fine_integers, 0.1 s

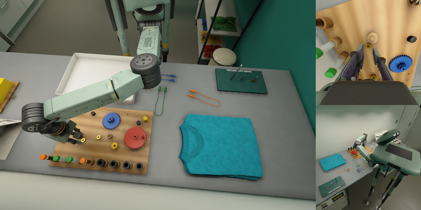R 610 -473 70, 0 0 -100, -79 62 0, 25. Base. Camera 875 -183 720, -42 14 -90, 33 95 0
60999,-47254,6984,13713,-28248,34,2464,0,0,0

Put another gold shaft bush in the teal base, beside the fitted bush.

61000,-47254,5784,13341,-28425,34,2465,7,5,1
